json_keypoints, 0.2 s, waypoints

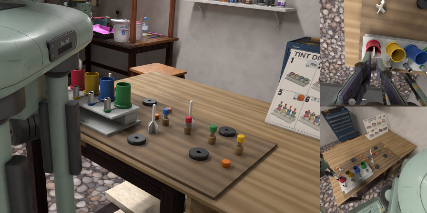R 673 7 247, 0 0 -100, -46 -89 0, 9. Base. Camera -534 -393 498, 93 6 -36, 9 -99 6
{"arm": {"points": [672.8, 6.9, 366.5, 679.4, 19.5, 246.5, 666.0, -6.2, 246.6]}, "base": [0.0, 0.0, 0.000]}

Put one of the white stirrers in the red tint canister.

{"arm": {"points": [672.9, 7.1, 343.8, 678.6, 18.0, 223.8, 666.9, -4.5, 223.9]}, "base": [-0.1, 0.0, 0.000]}
